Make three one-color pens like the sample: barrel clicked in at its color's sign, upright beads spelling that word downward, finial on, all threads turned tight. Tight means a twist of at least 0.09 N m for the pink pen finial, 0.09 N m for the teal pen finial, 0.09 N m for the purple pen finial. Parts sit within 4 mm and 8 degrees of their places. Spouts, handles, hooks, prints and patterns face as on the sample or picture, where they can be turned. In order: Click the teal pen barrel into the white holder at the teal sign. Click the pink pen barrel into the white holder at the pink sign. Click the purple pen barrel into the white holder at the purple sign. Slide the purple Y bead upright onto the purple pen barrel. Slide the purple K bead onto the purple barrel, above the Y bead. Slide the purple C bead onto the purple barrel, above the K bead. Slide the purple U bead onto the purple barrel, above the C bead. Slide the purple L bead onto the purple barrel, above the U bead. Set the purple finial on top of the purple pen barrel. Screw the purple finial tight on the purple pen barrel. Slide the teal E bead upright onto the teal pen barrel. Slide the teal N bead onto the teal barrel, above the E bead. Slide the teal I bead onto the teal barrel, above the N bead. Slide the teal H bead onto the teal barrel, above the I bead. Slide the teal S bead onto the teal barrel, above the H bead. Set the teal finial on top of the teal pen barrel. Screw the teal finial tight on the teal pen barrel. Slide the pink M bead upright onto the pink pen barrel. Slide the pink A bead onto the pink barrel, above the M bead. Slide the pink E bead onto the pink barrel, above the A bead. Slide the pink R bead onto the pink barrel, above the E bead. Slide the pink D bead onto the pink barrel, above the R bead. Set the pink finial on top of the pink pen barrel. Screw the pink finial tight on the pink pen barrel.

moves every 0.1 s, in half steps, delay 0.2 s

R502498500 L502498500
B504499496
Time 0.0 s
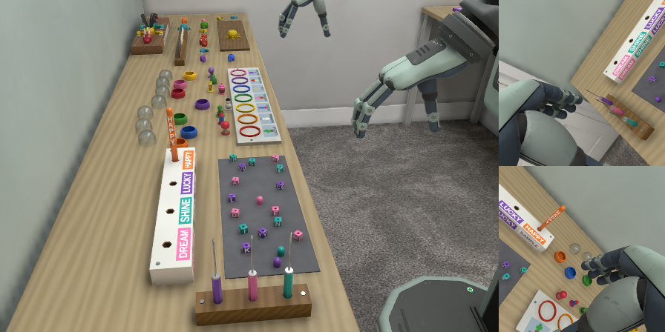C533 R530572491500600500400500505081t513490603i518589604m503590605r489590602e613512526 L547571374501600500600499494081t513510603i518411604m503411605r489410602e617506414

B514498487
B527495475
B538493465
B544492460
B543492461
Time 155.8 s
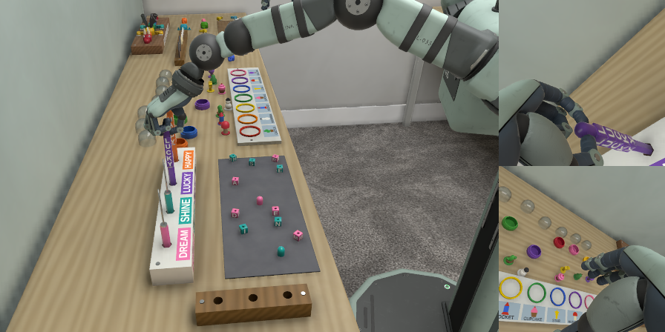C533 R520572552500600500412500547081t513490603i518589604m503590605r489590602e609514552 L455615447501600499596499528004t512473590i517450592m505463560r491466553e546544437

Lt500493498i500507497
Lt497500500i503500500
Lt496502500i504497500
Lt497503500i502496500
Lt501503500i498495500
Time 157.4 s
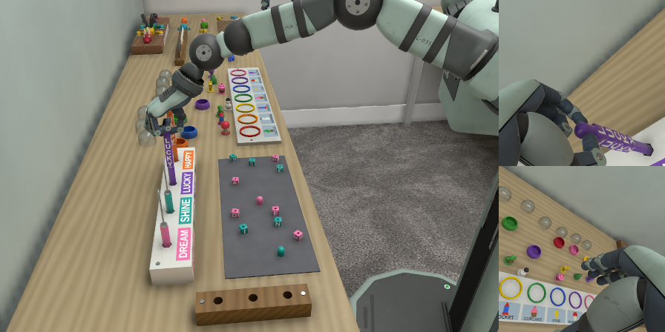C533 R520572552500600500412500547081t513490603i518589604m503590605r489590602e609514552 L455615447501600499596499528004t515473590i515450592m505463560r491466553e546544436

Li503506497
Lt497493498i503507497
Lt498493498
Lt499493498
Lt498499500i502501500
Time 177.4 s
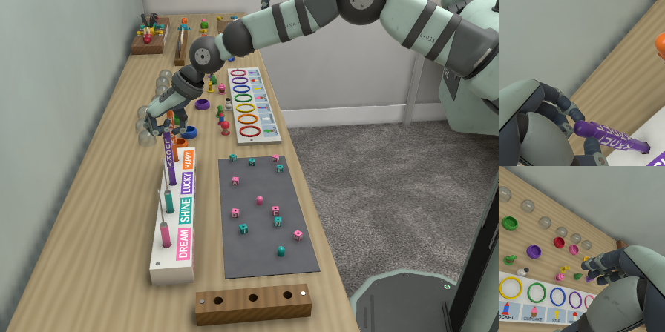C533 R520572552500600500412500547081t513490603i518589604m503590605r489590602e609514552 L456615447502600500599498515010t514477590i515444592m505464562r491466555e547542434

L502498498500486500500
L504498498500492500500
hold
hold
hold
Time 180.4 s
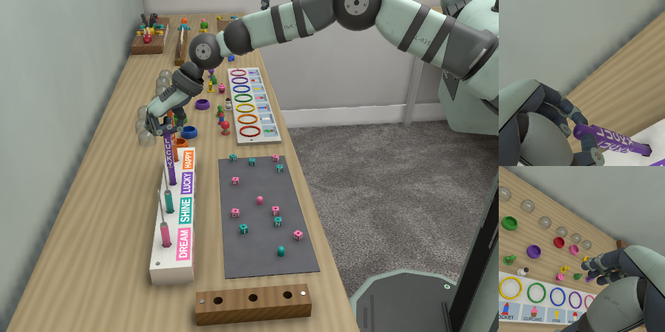C533 R520572553500600500412500547081t513490603i518589604m503590605r489590602e610514552 L455615447501600499595499532003t514473590i515450592m506464556r491466551e547545438

L504498496500532500500r500499498
L502498496500540500500r500499498
L502498496500540500500
L502498496500540500500
L502498498502542500500
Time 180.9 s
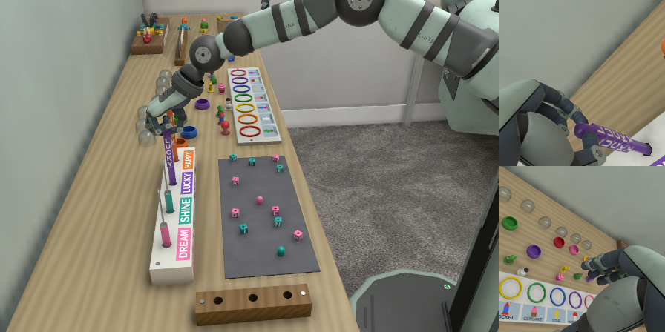C533 R520572552500600500412500547081t513490603i518589604m503590605r489590602e610514552 L455615447501600499599499513003t516472590i515450592m506463553r491465548e546542434

L502500498502542500500
L502498498500540500500
L502498498500530500500
L502498498500520500500
L502498498502514500500
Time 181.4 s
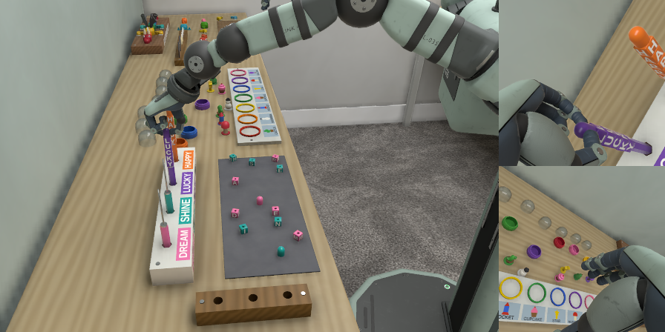C533 R520572552500600500412500547081t513490603i518589604m503590605r489590602e609514552 L455615447501600499597498477003t518472590i515450592m506463553r491464547e545541427

L502498498502514500500
L502500498500514500500
L502500498500514500500t499479487i506522482m500499499r500499500
L504500498500514500500
L504500498500514500500
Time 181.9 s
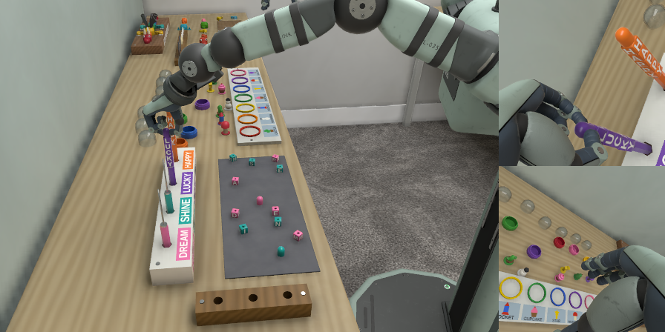C533 R520572552500600500412500547081t513490603i518589604m503590605r489590602e609514552 L455615447502600499593498463003t518472590i515450592m506463553r491464547e543542423

L502500498500514500500
L502500498502514500500
L504500498502514500500
L504500498500514500500
hold
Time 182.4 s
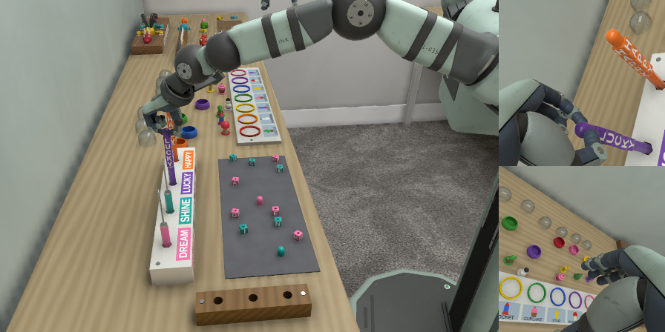C533 R520572552500600500412500547081t513490603i518589604m503590605r489590602e609514552 L455615447502600499587498452003t518472590i515450592m506462552r491463547e542544421

hold
Lt499484491i504518487
Lt499494497i501507496
Lt500501500i500500501
Li500499500
Lt500501500i500499500
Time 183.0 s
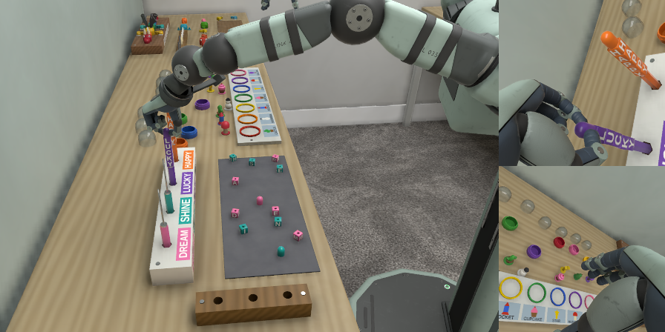C533 R520572552500600500412500547081t513490603i518589604m503590605r489590602e609514552 L455615447502600499585498447003t518472590i515450592m506462552r491463547e541545419

L502498498t500501500i500499499
Lt500504500i500497499
Lt498506501i499495499m500501503r500501502
Lt497504500m500501505r500502505
Lt497501500i500498500r500502505
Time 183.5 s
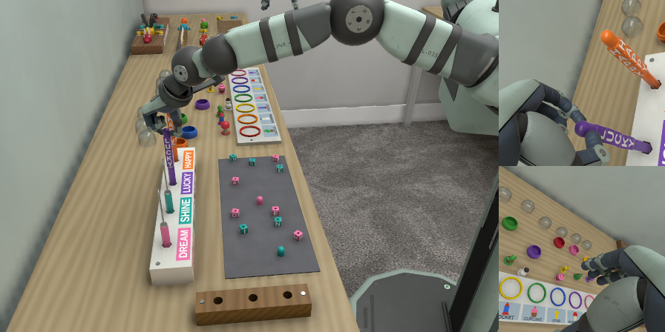C533 R520572552500600500412500547081t513490603i518589604m503590605r489590602e609514552 L455615447502600499584498446008t519475590i515447592m506462552r491463547e541546419

Lt498499500m500500505r500502505
Lt498499500i500501500m500500505r500501504
hold
Lm500501503
hold
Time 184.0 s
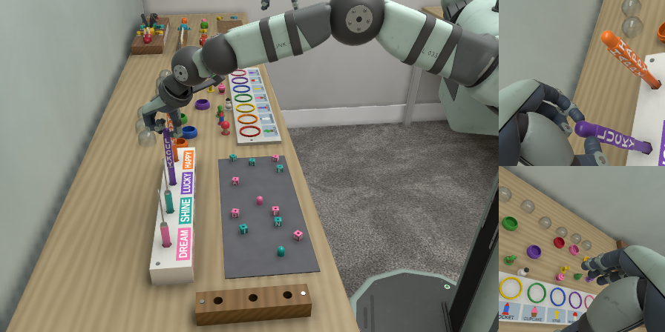C533 R520572552500600500412500547081t513490603i518589604m503590605r489590602e609514552 L455615447502600499584498446011t515477590i514444592m506463560r491466554e541545419

hold
hold
L504498502
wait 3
Lt500501501i500499502
Lt500506507i498492508
Lt500518513i498480513
Lt500526513i499473511
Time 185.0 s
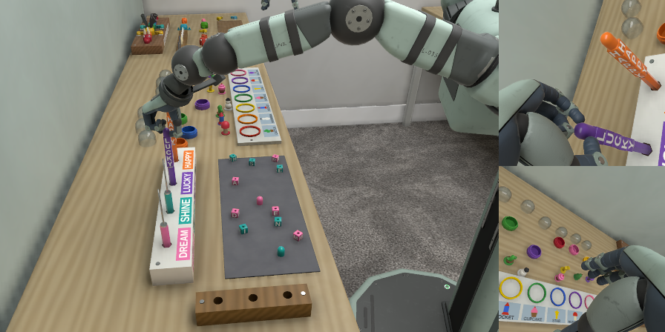C533 R520572552500600500412500547081t513490603i518589604m503590605r489590602e609514552 L455615448502600499584498446010t514477590i514444592m506464562r491466555e541545420

Lt500527507i500476504
Lt499518501i501486499
Lt498509498
hold
hold
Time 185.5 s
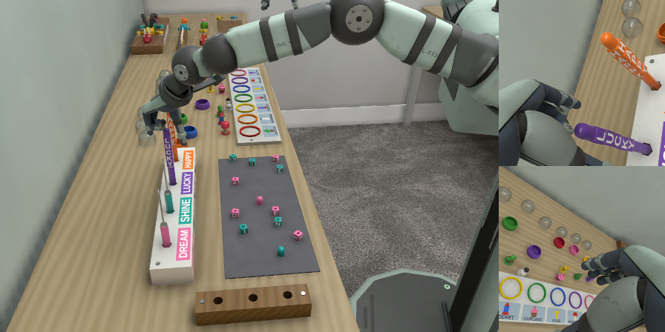C533 R520572552500600500412500547081t513490603i518589604m503590605r489590602e609514552 L455615448502600499584498446056t514507604i513413604m506464562r491466555e541545420

L504488500t500494501i500503501
L506476500t500490501i500507501
L514460503502498500500t500487501i500510501
L526456505504494500500t500487500i500511500
L547482514506482500500t500488500i500510500
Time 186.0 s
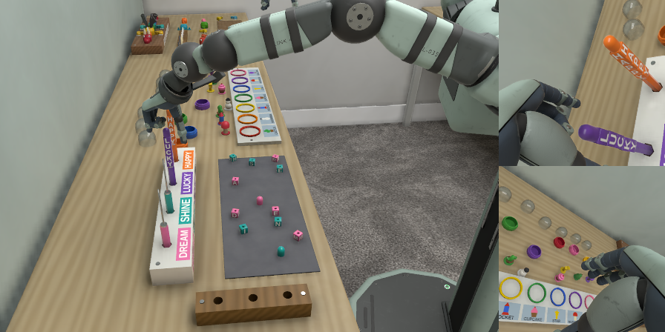C533 R520572552500600500412500547081t513490603i518589604m503590605r489590602e609514552 L455613448502600499584498446053t513505604i513414605m506464562r491466555e542544419

L571518523510474498500t500488500i500511500
L585542528510472496500t500488500i500511500
L587548526510472496500t500495500i500511500
L585554526508476496500t500498500e532478544
L585556526508478498500t500499500
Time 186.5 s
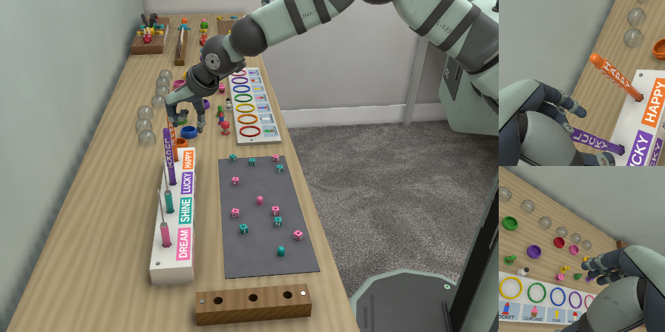C533 R520572552500600500412500547081t513490603i518589604m503590605r489590602e609514552 L468612452502600506592500461026t513487604i513432605m506464562r491466555e551530425

L585556526508480498500t500498500i500504500
L585554526508480498500t500497500e513496521
L585556526506480496500i500503500e504502506
L585556526506478496500t501484497i502516496m500500498r500500499e498508508
L585556526508478498500t500498500i499500500m500499500r500500501e493516514
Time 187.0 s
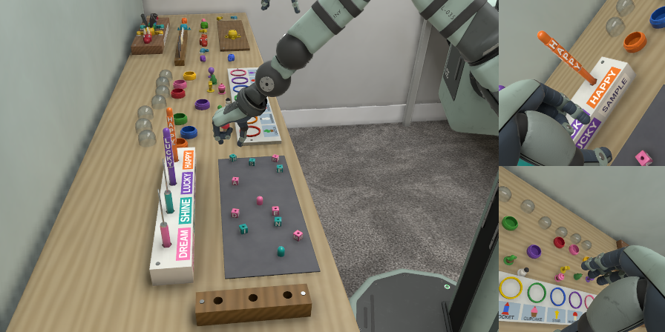C533 R520572552500600500412500547081t513490603i518589604m503590605r489590602e609514552 L490627459501599513598501481018t513483604i513440605m506464562r491466555e558525435

L583554526508480498500t501490498i501508498r500500499e483524511
L577550524506482498500t500506501i499492502r500500501e481530513
L567544521506484498500e483534517
L549532514504488498500t499506501e485530513
L532520507502492500500e488522507
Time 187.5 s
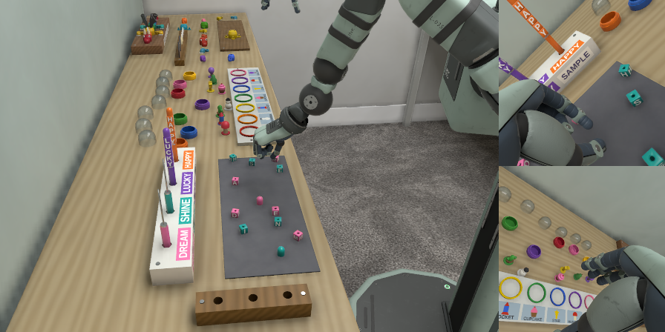C533 R520572552500600500412500547081t513490603i518589604m503590605r489590602e609514552 L512641466500598519600500499006t513474603i514448604m506463562r491466555e556529437

L516508503502496500500
hold
hold
hold
hold
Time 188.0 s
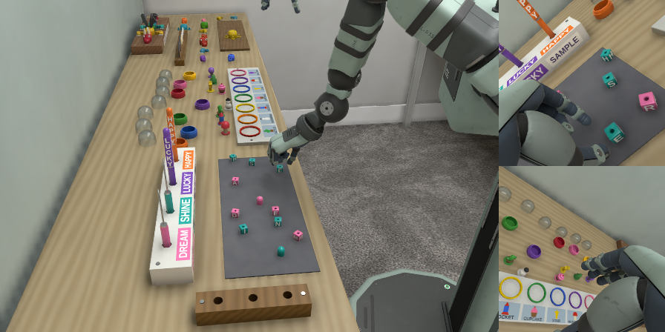C533 R520572552500600500412500547081t513490603i518589604m503590605r489590602e609514552 L519646469500598521600499505015t512480604i513442606m506463562r491466556e554534439

hold
L498500496
hold
hold
L502498498
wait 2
L502504502
L500512508500498500500
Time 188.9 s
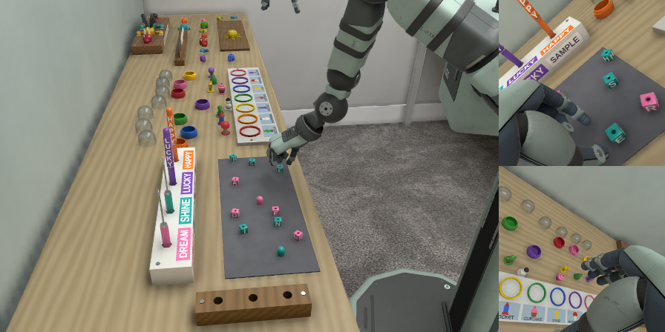C533 R520572552500600500412500547081t513490603i518589604m503590605r489590602e609514552 L519646469500598521600499505015t512480604i513442606m506463562r491466556e554534439

L499522514e486528507
L499528514e476536497
L500524510500498500500e480532497
L500518504
L502508502500500500500
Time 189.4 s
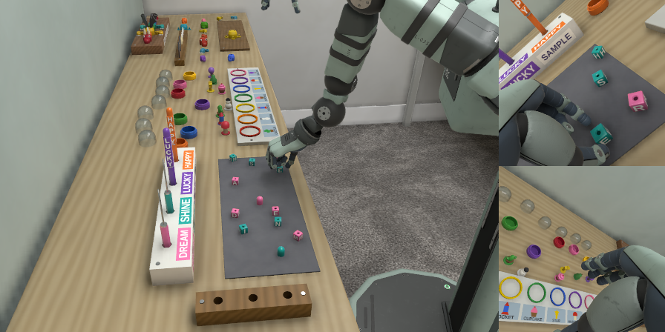C533 R520572552500600500412500547081t513490603i518589604m503590605r489590602e609514552 L519651472500598521600499506015t512480604i513442606m506463562r491466556e551539440

L502502498
hold
Lt500499500i499502500
Lt500496500i500506500
hold
Lt500496500i500506500
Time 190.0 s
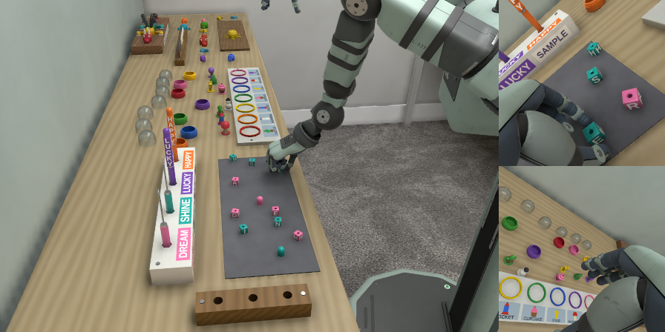C533 R520572552500600500412500547081t513490603i518589604m503590605r489590602e609514552 L519652473500598521600499506015t512480604i513442606m506463562r491466556e550541441

Lt500496500i501506500
Li501506500
Lt500497500i501507500
Lt500498499i500504498
Lt501493498i501508497m500501498r500500498
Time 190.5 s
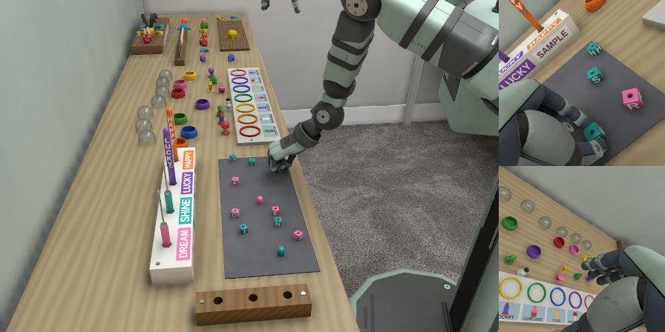C533 R520572552500600500412500547081t513490603i518589604m503590605r489590602e609514552 L519652472500598521600499506006t513475604i513450606m506463562r491466556e550541440

Lm500500497
Lt501491498i501507498r500500497
Lm500500497
Li501508498m500500497r500500498
Lr500500498
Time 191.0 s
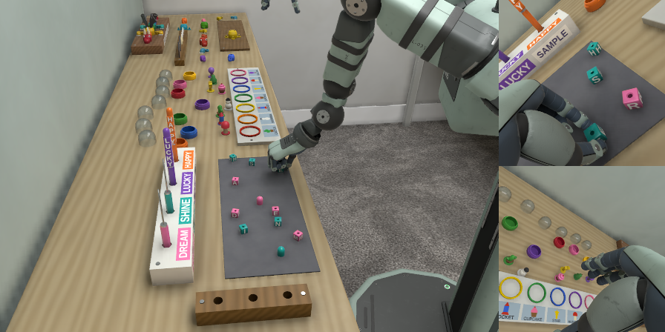C533 R520572552500600500412500547081t513490603i518589604m503590605r489590602e609514552 L519653472500598521600499506005t513475604i513452606m506463560r491466554e550541440

hold
L502496498m500500497r500500498
L500486498
L498472496
L485452485r500499498
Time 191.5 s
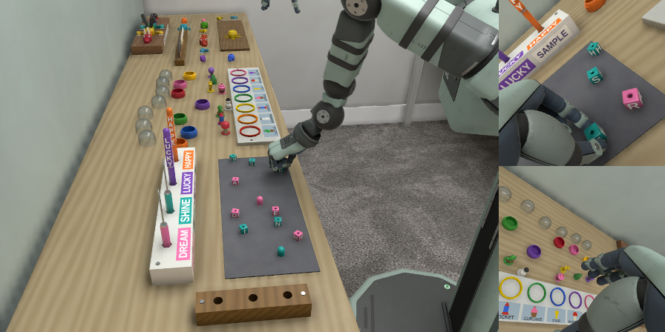C533 R520572552500600500412500547081t513490603i518589604m503590605r489590602e609514552 L519652472500598521600499506005t513474604i513451606m506463556r491466551e550541440

L469436469
L448434452
L435440441
L429442437
L427442437500498500500
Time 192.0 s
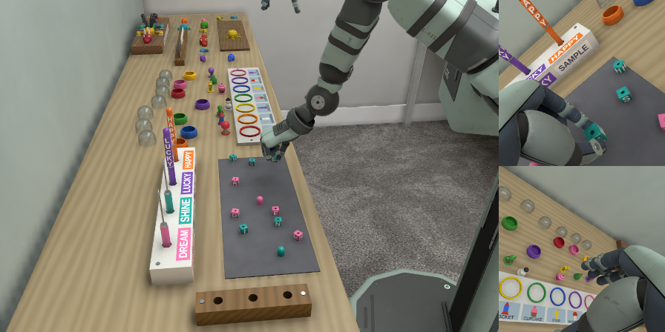C533 R520572552499600500412500547081t513490603i518589604m503590605r489590602e609514552 L512640467499598521600499507005t513474604i513451606m506463554r491465548e552531431

L429442437
L429442437
L429440437
L429442437
L429442437
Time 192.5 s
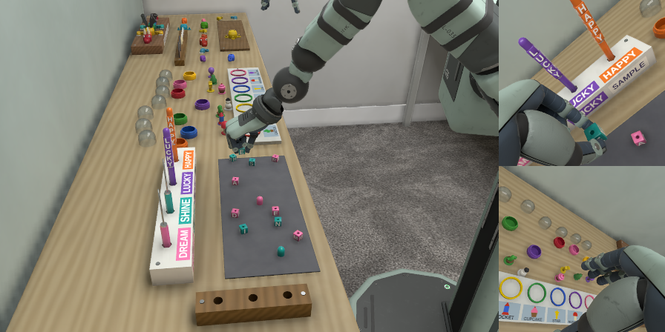C533 R520572552500600500412500547081t513490603i518589604m503590605r489590602e609514552 L493625451500598521600499507005t513474604i513451606m506463554r491465548e553525413

L427444435500498500500
L427450435
L425460434
L425478436
L431494439500498502500
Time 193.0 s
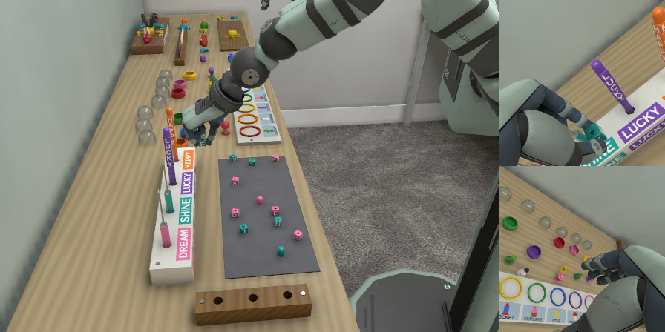C533 R520572552500600500412500547081t513490603i518589604m503590605r489590602e609514552 L473611435500598522600498508005t513474604i513451606m506463554r491465548e553525402

L450502456
L471502473
L491500488
L500498496
hold
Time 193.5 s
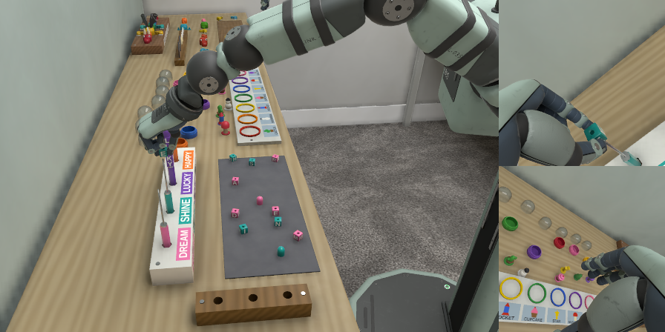C533 R520572552500600500412500547081t513490603i518589604m503590605r489590602e609514552 L457609422499598522600499509005t513474604i513451606m506463554r491465548e548533399

hold
hold
hold
hold
L504498502
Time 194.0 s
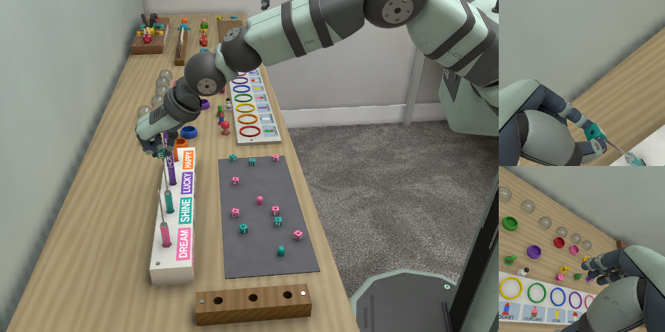C533 R520572552500600500412500547081t513490603i518589604m503590605r489590602e609514552 L456609422499598522600499509005t513474604i513451606m506463554r491465548e547533399

hold
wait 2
L502502500500496498500
L502504500500494500500
L504510502500496500500
L504518500
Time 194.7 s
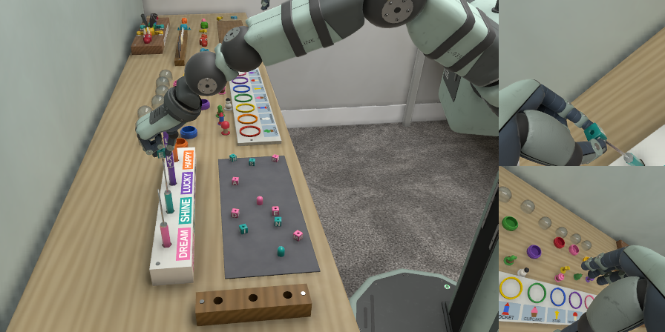C533 R520572552500600500412500547081t513490603i518589604m503590605r489590602e609514552 L457609422499598522600499510005t513474604i513451606m506463554r491465548e547533400

L504536500
L502552498
L502566498
L502572500
L504558500
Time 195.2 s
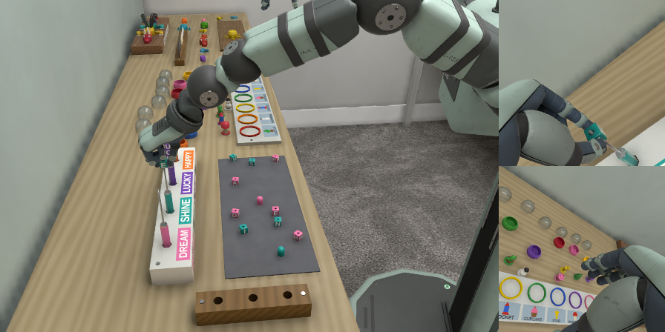C533 R520572552500600500412500547081t513490603i518589604m503590605r489590602e609514552 L457617423499598522599498511005t513474604i513451606m506463554r491465548e545537400

L504538500
L502518500
L502510500t500495499i501506498r500499500
L502502500t500498500i500502500
Lt500501500i500499500r500501500
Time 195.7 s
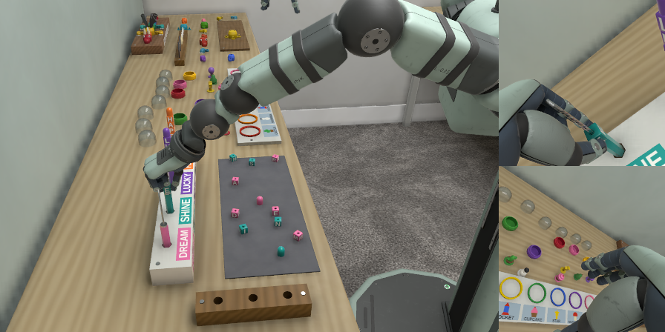C533 R520572552500600500412500547081t513490603i518589604m503590605r489590602e609514552 L457630422499598522599498512005t513474604i513451606m506463554r491465548e542544400

Lr500501500
Lt500501500i500499500
Lt500501500i500499500
Lt500503500i499497500
Lt500506500i499492499m500500502r500500502
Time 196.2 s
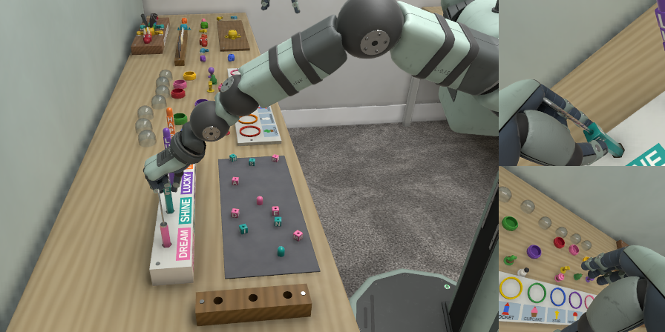C533 R520572552500600500412500547081t513490603i518589604m503590605r489590602e609514552 L457631423499598522599498512007t513476605i513450606m506463554r491466548e541545400

Lt500506500i499491499m500501504r500501504
Lt500504500i500493499m500500503r500501505
Lt500501500i500497500r500500505
Lt500499500m500500502
Lt500498500m499500505
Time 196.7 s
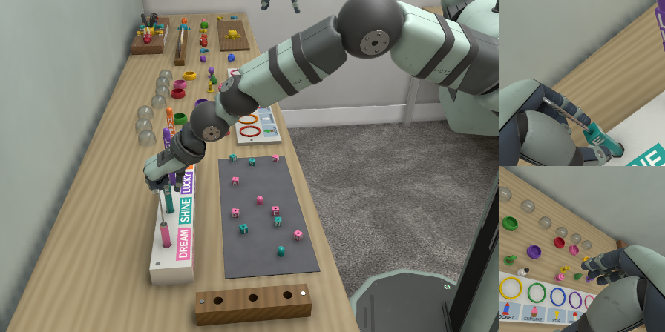C533 R520572552500600500412500547081t513490603i518589604m503590605r489590602e609514552 L457631423499598522599498511017t512482605i512441605m506463558r491467552e541544400

Lm500500502r500500501
Lm500500502
Lm500500502
Lm500500502
L502496500
L502486500
L504472500
L504446500
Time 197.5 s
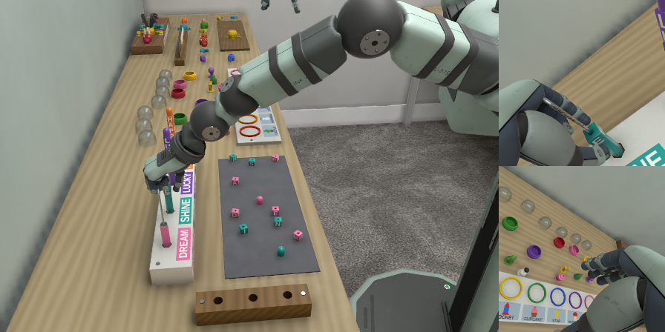C533 R520572552500600500412500547081t513490603i518589604m503590605r489590602e609514552 L457631423499598522599498511016t513480605i512441606m505464562r491466555e541544400

L504424498
L508406498
L520410499
L550452498498504500500
L582504496496510500500
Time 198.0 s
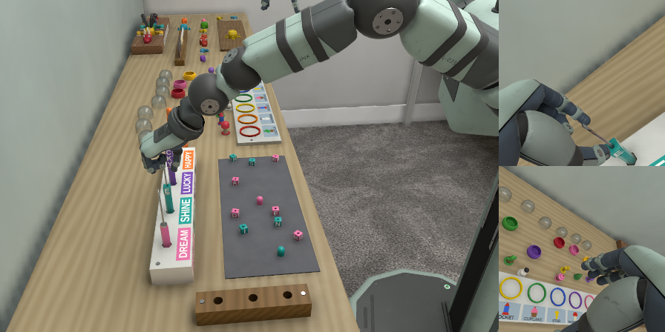C533 R520572552500600500412500547081t513490603i518589604m503590605r489590602e609514552 L457616422499598522599499512016t513480605i512441606m506464562r491466555e546536400

L596538495494510500500
L594552494494510500500
L590560496496508500500
L586564498498508500500e505502474
L584564498498508498500e499508478
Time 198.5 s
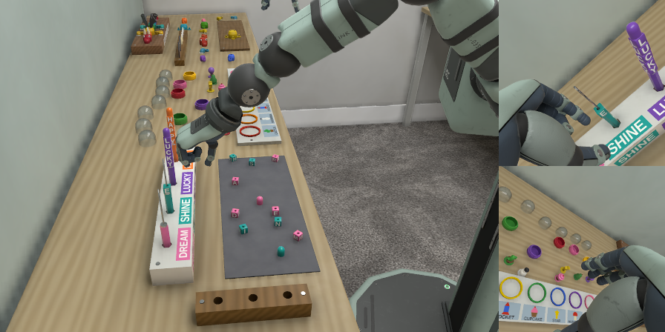C533 R520572552500600500412500547081t513490603i518589604m503590605r489590602e609514552 L476616421500598518600499505016t513480605i512441606m506464562r491466555e555525394

L586564498496508498500e495512484
L586564496496506500500
L584564496496506500500
L578560498498508500500
L570552497498506500500
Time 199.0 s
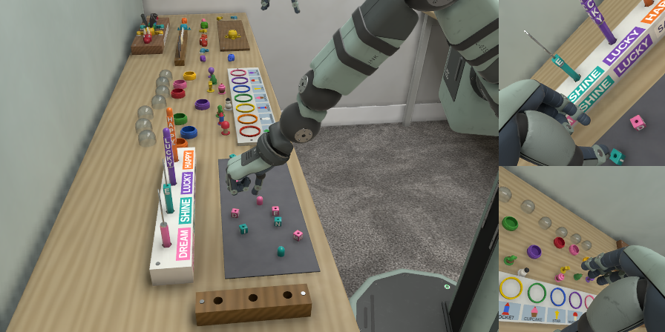C533 R520572552500600500412500547081t513490603i518589604m503590605r489590602e609514552 L499633420501599515600499498016t513480605i512441606m506464562r491466555e555526389

L550536498498504500500
L532522499
L516510501
hold
hold
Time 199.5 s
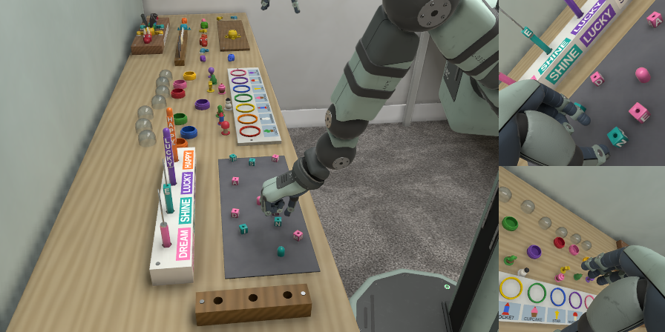C533 R520572552500600500412500547081t513490603i518589604m503590605r489590602e609514552 L514644420502599514600499494016t513480605i512441606m506464562r491466555e552532387

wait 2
L500504502500502500500
L500512506500504500500
L500524510500504500500
L499530514
L499526512500502500500
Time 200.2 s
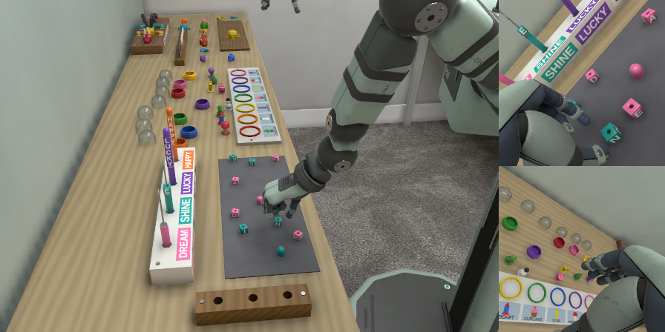C533 R520572552500600500412500547081t513490603i518589604m503590605r489590602e609514552 L515646420502599514600499493016t513480605i512441606m506464562r491466555e551533387

L502518506
L502508502
hold
hold
Lt500498500i500503500
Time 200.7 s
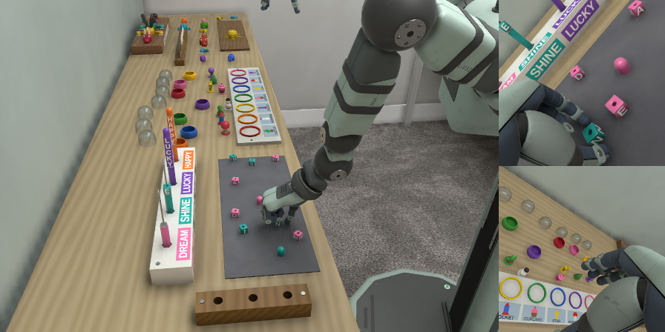C533 R520572552500600500412500547081t513490603i518589604m503590605r489590602e609514552 L514652423503599514600498491016t513480605i512441606m506464562r491466555e547538389

Lt500495500i500506500
Lt500495500i500507500
Lt500495500i501507500
Lt500496500i501507500
Lt500496500i501507500
Lt500499499i500504499
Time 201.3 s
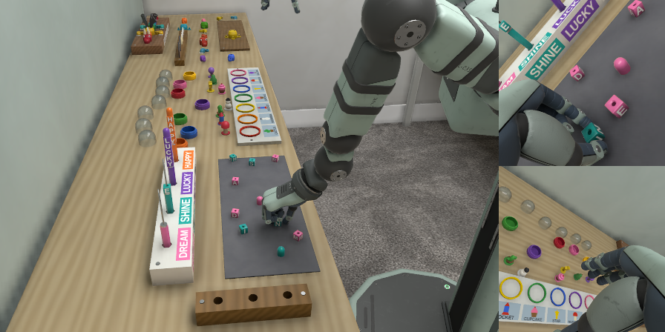C533 R520572552500600500412500547081t513490603i518589604m503590605r489590602e609514552 L514652423503599514600499491008t513476605i513447606m506463562r491466555e547538389

Lt500495498i501506497m500500499r500500499
Lt500492498i501507497m500500497r500500497
Lt501491498
Lm500500497
Li501507498m500500497r500500498
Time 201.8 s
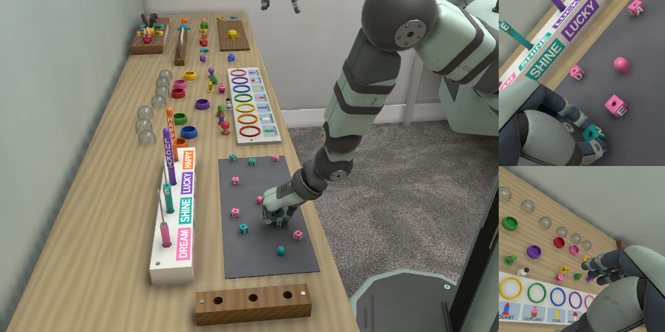C533 R520572552500600500412500547081t513490603i518589604m503590605r489590602e609514552 L514652423503599514600499491005t512475604i513451605m506463561r491466554e547538389

Lr500500498
hold
L502488500m500500497r500500498
L500474500
L488454499
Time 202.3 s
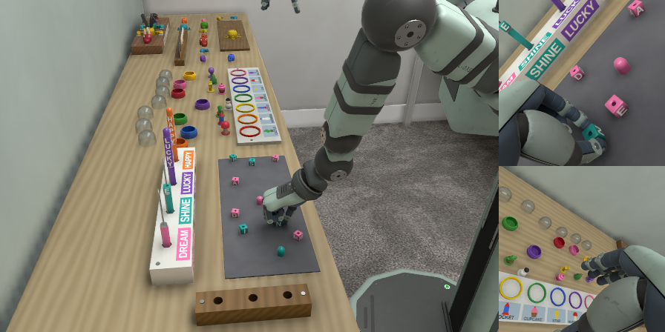C533 R520572552500600500412500547081t513490603i518589604m503590605r489590602e609514552 L514652423503599514600499491004t513474604i513451606m506463557r491466551e547538389

L472438499500498500500m500499498r500499499
L452430500500494500500
L436430501500494500500
L426430501500494500500
L422430500500494500500
